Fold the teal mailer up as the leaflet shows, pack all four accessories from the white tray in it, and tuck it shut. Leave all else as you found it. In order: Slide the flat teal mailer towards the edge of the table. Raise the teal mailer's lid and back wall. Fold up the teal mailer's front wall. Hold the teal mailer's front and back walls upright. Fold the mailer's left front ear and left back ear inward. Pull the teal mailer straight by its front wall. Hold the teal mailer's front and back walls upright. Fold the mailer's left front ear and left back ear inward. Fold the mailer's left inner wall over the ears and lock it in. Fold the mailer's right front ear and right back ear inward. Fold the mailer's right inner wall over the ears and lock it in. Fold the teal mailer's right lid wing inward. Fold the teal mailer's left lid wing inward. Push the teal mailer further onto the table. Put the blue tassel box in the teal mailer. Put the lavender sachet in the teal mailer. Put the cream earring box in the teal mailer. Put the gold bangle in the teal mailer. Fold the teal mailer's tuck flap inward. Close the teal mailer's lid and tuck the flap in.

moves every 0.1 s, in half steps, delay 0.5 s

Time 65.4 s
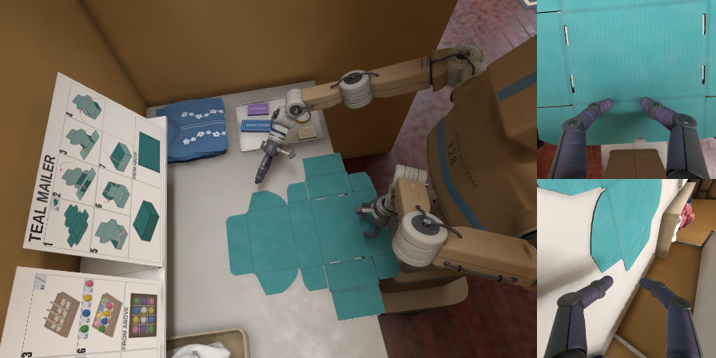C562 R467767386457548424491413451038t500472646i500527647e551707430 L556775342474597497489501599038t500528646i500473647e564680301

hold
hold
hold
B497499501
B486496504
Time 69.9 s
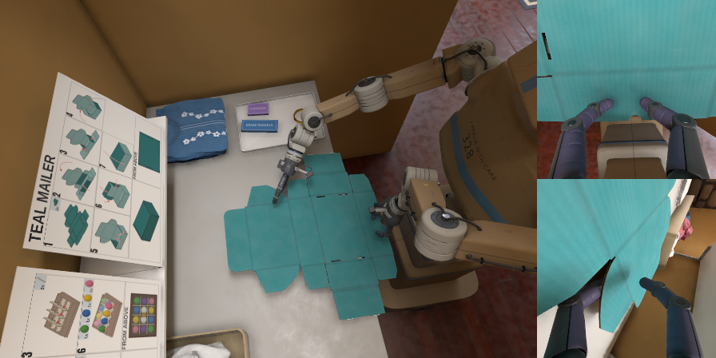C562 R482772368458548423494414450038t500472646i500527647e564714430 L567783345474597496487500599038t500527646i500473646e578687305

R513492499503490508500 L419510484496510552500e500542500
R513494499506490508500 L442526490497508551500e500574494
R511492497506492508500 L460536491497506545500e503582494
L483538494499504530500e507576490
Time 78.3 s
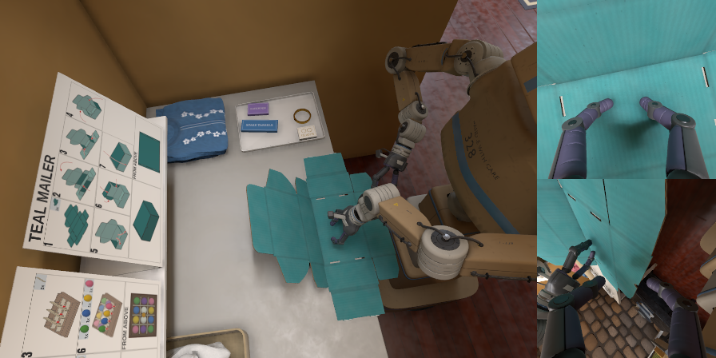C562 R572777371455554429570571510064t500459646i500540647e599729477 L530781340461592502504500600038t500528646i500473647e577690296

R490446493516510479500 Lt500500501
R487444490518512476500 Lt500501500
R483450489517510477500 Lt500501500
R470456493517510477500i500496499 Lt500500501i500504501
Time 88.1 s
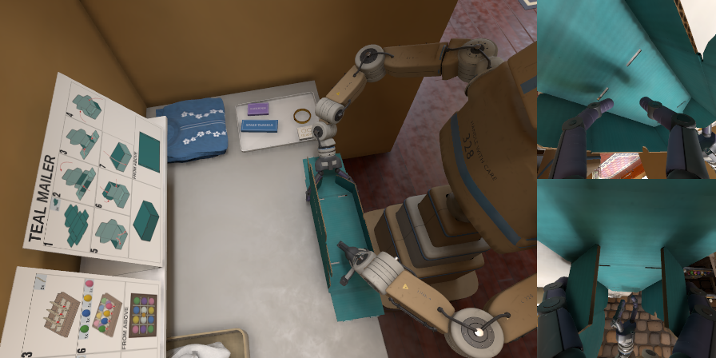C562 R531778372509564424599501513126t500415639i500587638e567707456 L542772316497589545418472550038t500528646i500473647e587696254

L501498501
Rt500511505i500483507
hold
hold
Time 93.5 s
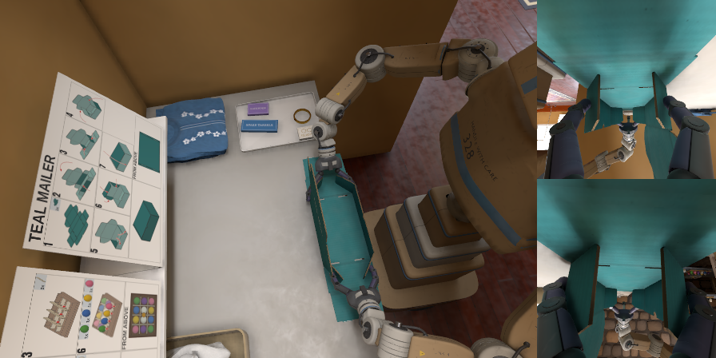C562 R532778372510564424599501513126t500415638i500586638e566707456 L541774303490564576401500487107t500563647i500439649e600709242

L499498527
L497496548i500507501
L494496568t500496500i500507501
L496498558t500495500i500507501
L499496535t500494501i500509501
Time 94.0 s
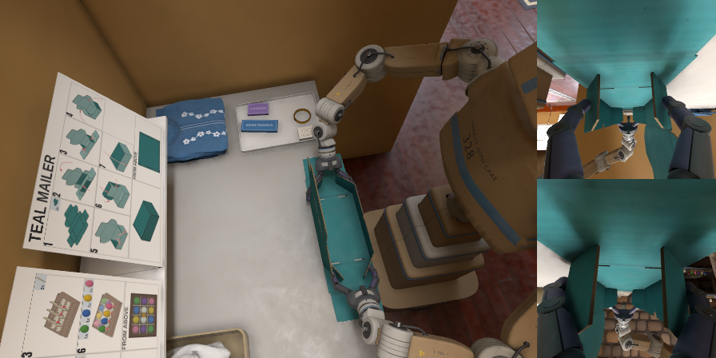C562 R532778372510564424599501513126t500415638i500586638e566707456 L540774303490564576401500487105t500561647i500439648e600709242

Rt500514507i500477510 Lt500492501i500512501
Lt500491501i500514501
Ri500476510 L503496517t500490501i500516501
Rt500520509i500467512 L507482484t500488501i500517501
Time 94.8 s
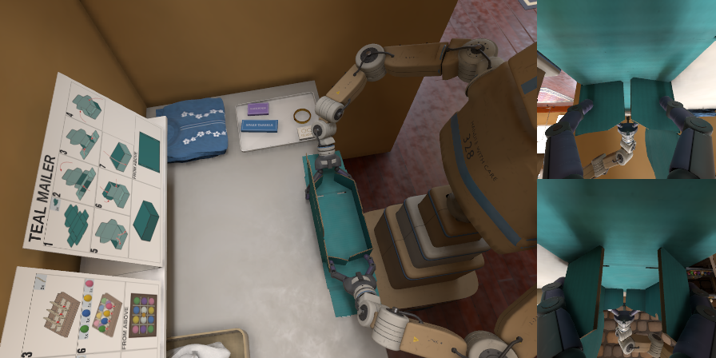C562 R531779374509564424599500512126t500414638i500587637e567707457 L539774312489565575401500486098t500557646i500442647e598711245

L521496467492506514500t500501500i500496500
L516496479t500499500i500497500
Lt500496500i500498500
hold
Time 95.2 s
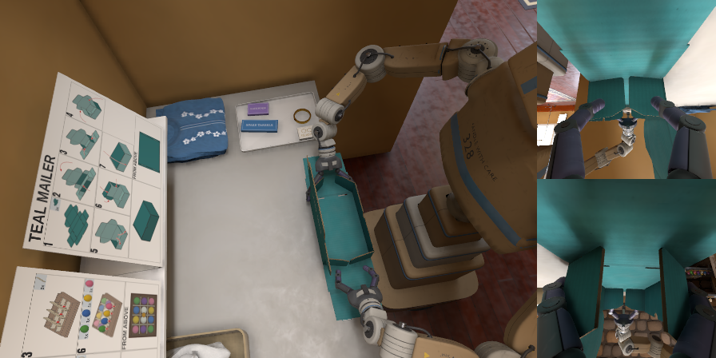C562 R532779372510564424599500513126t500414638i500586638e567707456 L541768302489564576401499486064t500543647i500462647e601707240

R501498501
hold
hold
hold
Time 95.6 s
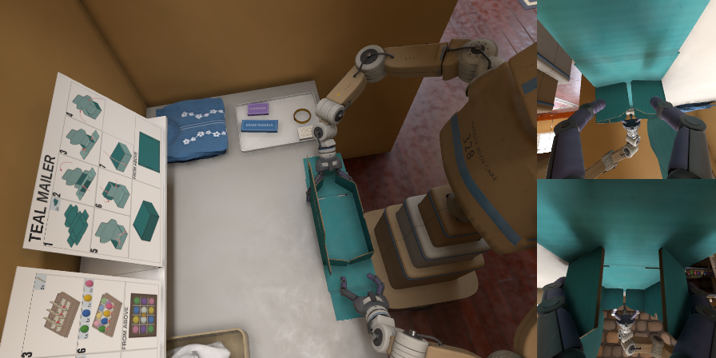C562 R532779372510564424599500513126t500414638i500586638e567707456 L543768297487566574401493489063t500542646i500462647e605706235

hold
R504500504 L511494486496502507500
R507502507 L521494470492504517500
L538500467482510533500
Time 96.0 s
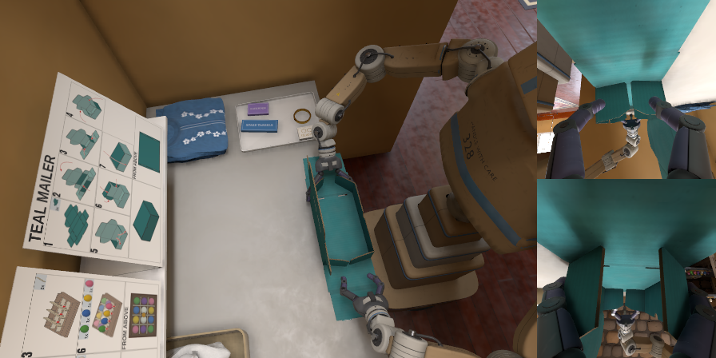C562 R532779371510564424599500513126t500414638i500586638e566707456 L543768297487566574401493489064t500541646i500460647e605706235

L550508473470516547500
R506502503 L555510479466520554500
L557510480463520554500
L557512483462520549500
L554514486458520548500
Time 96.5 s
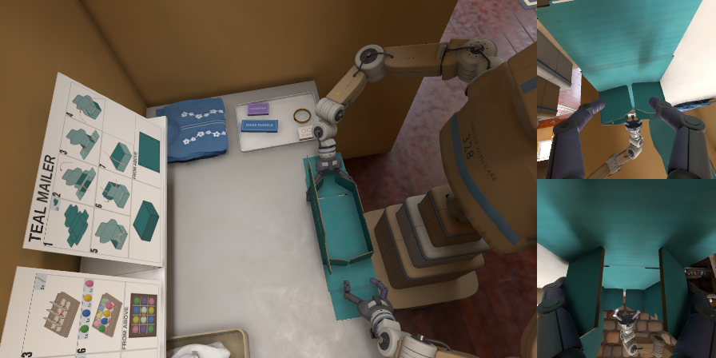C562 R532779372510564424599500513126t500414638i500586638e567707456 L545768294484568572401487491064t500541646i500460647e609705232

L551518489458520548500
L552522490456520549500
L547530490453514547500
L544542490450510544500
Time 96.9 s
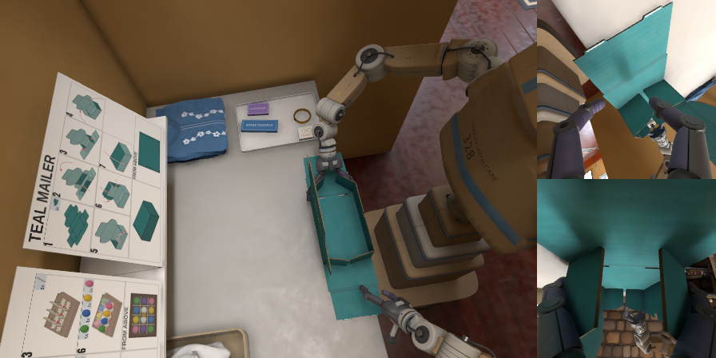C562 R532779372510564424599500513126t500414638i500586638e567707456 L556771288464575556415449514064t500541646i500460647e626703223

L537558489453506538500
L528572489462504530500
L518574493475500520500
L506562497
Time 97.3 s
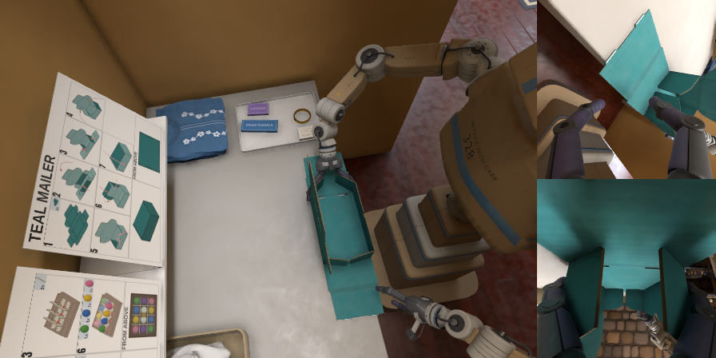C562 R532779372509564424599500513126t500414638i500586638e567707456 L565775285447575541437434541064t500541646i500460647e639701219

L492554500496500504500
L480548500e479530518
L467534499e472520514
L458514497
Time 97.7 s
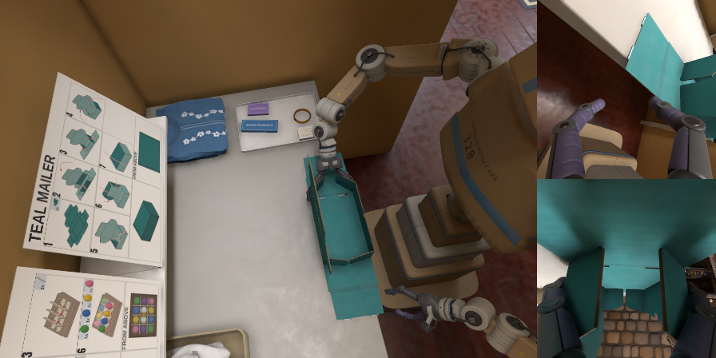C562 R532779372509564424599500513126t500414638i500586638e567707456 L573788282429568520459438567064t500541646i500460647e646712222

L466500497
L484496499
hold
hold
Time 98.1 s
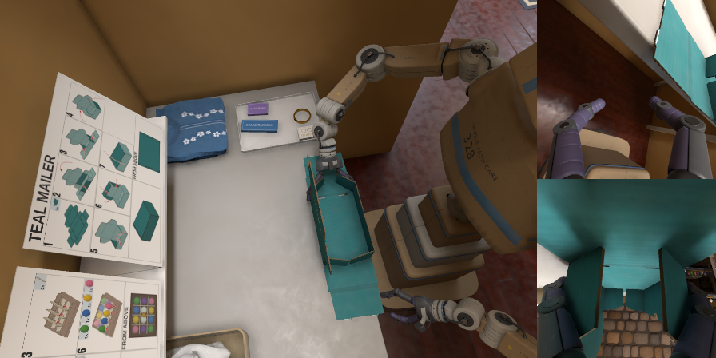C562 R532779372509564424599500513126t500414638i500586638e567707456 L570800281428567518461439569064t500541646i500460647e645721227

hold
hold
L501498501
hold
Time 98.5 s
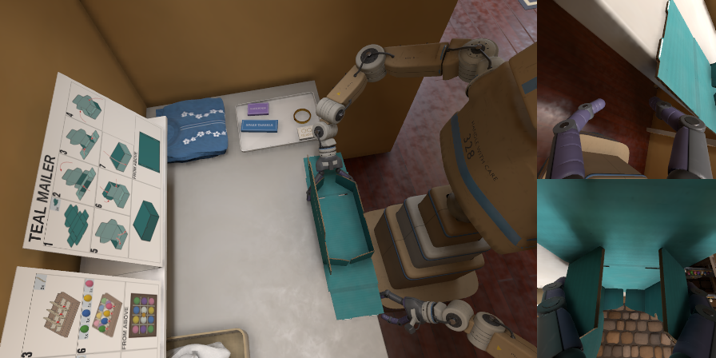C562 R532779372509564424599500513126t500414638i500586638e567707456 L565801280427567517461439569064t500541646i500460647e641723228

hold
L500476506503500500500t500498500i500502500
L497456511504500501500t500488500i500512500
L499452516507502501500
L497452520511502500500t500496500i500503500
L497454525517504500500t500494498i500510498
L497458531523506500500t500486496i500521494
Rt500522509i500468511 L493454538527512496500t500480494i500531489
L489450542530518493500i500524491
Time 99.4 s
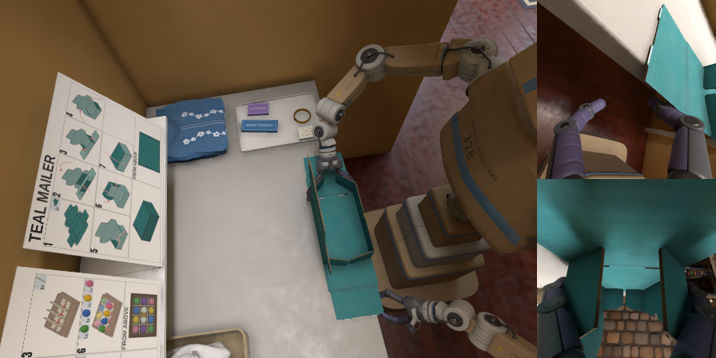C562 R532779372509564424599500513126t500414638i500586638e567707456 L564798281427566518460438568062t500540646i500461647e642721227

L484448547525528492500t500515505i500486505
L480446545518534493500t500524508
L473446541510540496500t500519506
L469446540501546499500t500504501
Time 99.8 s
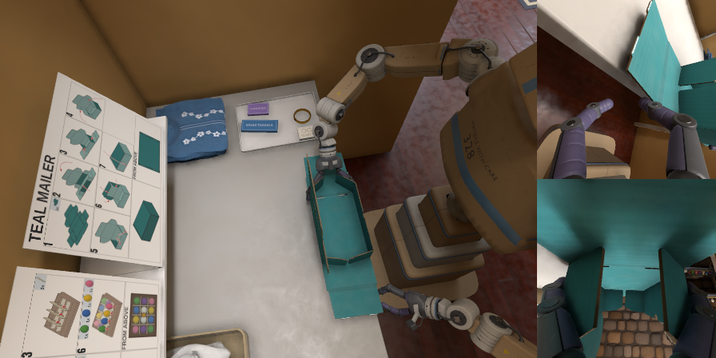C562 R532779372509564424599500512126t500414638i500586638e567707457 L564788286428564528462430561029t500523644i500477645e642716224

L472446537493548501500t500498499
L477446537489546503500
L487464524493530501500
L496484510497512500500
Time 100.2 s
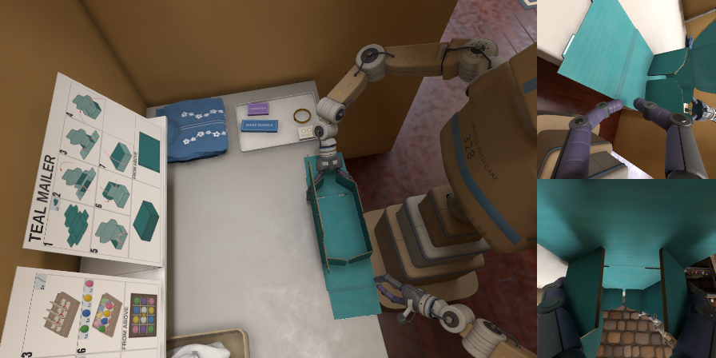C562 R532779372509564424599500512126t500414638i500586638e567707457 L560778296438560550469422555025t500524646i500482645e638710222

hold
hold
L524504470501470482500t500506500i500494500
R506502500499496499500 L548514441503442463500t500513500i500486500
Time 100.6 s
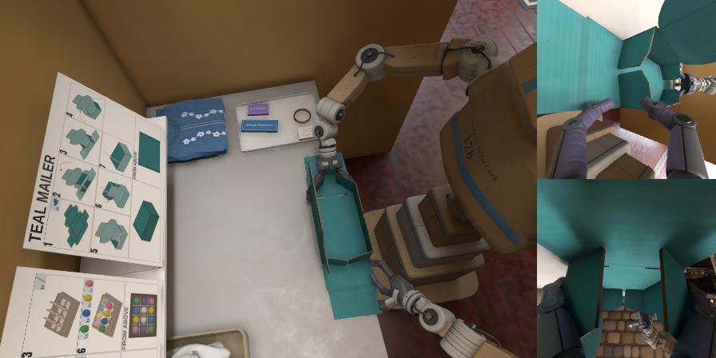C562 R532779372509564424599500512126t500414638i500586638e567707457 L555767304457562566489424564037t500528646i500474647e627707224

R508500500 L558522431501434467500
R510502501500496500500t500522509i500470510 L552528439499442479500
R508502503500496500500 L547534453493456493500
R508502503 L544538465484466504500
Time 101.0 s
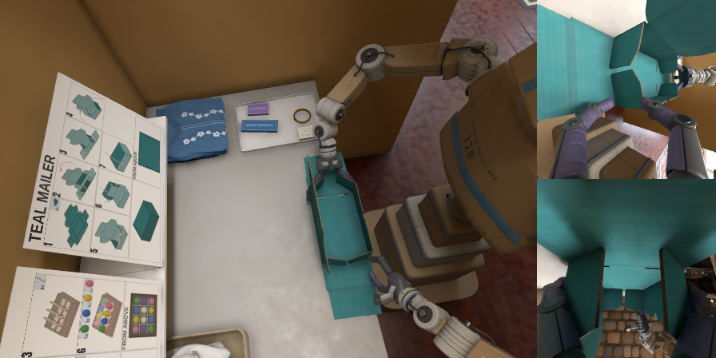C562 R532779372509564424599500512126t500414638i500586638e567707457 L554765305460562567492425565037t500527646i500474647e624706224

L537544477479478516500
R507502501500496500500 L534550486472490523500
L531560492462502530500e518568521
L528566494456508532500
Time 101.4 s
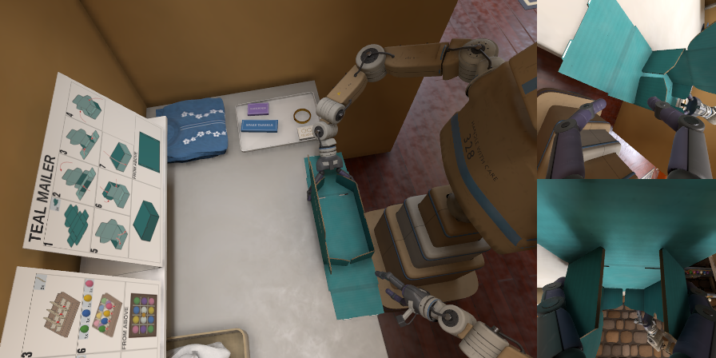C562 R533779372510564424599500513126t500414638i500586638e567707456 L563769293451570551455429554060t500539646i500462647e637702220

L518542496470506521500
L508514497486502508500
L500500500496500504500
hold
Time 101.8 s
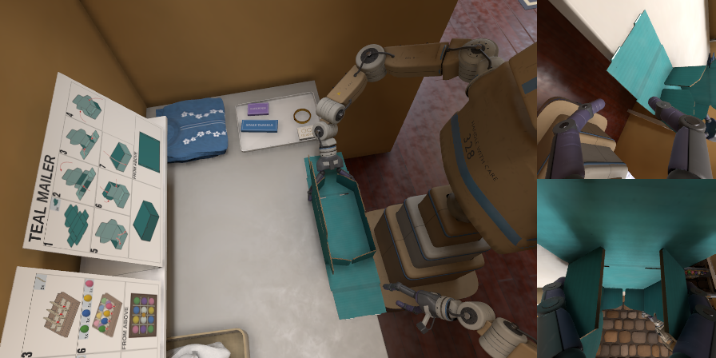C562 R533779372511564424599500514126t500414638i500586638e567707456 L571778286438572531447432551064t500540646i500460647e644706220

hold
hold
hold
L500518503
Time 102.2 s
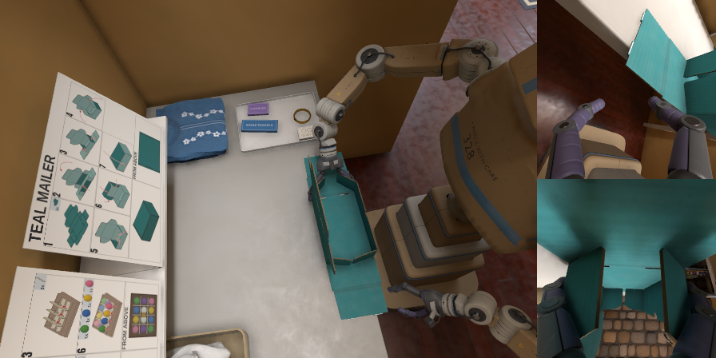C562 R533779372512564424599500515126t500414638i500586638e567707456 L575789284428567517459439568064t500540646i500460647e647717224

L500536503
L499542501500498500500
L494540500
L483532497
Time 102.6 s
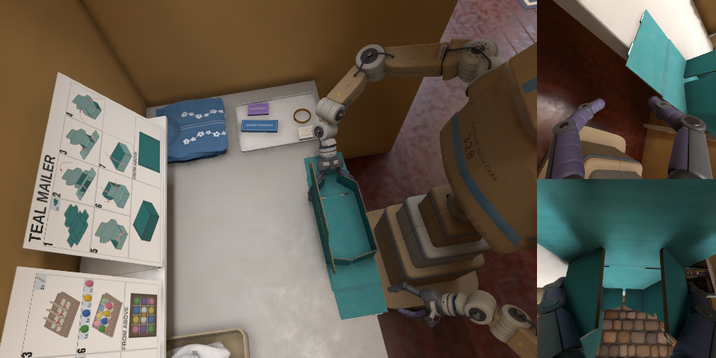C562 R533779372512564424599500515126t500414638i500586638e567707456 L575789284427567517460439568064t500540646i500460647e647718225

L470524496
L462510496
Rt500523510 L460498494
L475496497
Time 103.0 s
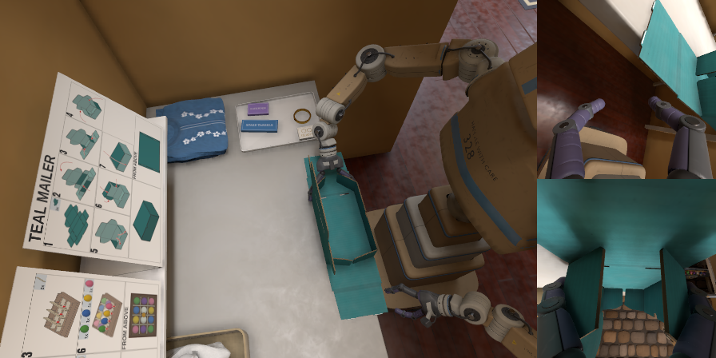C562 R533779372512564424599500515126t500414638i500586638e567707456 L574797284427566517460438568064t500540646i500460647e646722227

hold
L500496500
hold
hold
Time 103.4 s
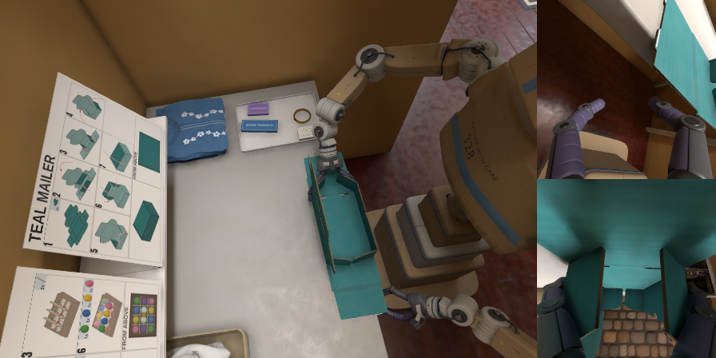C562 R533779372512564424599500515126t500414638i500586638e567707456 L568801283427566517460438568064t500540646i500460647e643725229

hold
L500472503501500501500t500488500i500512500
L499450507506500500500
L499442513511500500500t500490500i500512500
L499448521517502500500t500495499i500509498
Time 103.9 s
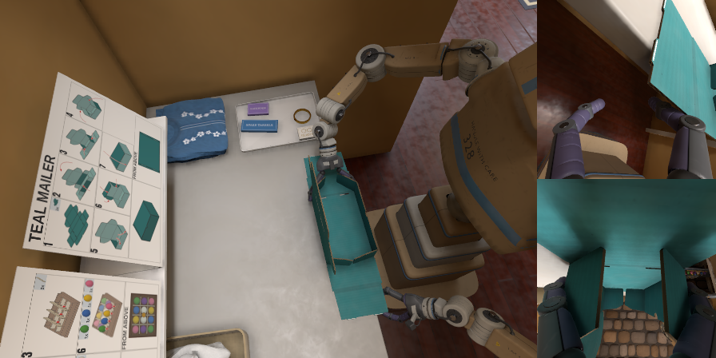C562 R533779372511564424599501515126t500414639i500586638e567707456 L565801283427567517459439568064t500540646i500460647e641724229

R507502501 L497448531523506500500t500487496i500520494
L493448541528512497500t500501500i500501500
R507504501501496499500 L487442549533522493500t500506502i500496502
L483440554530532490500t500512504
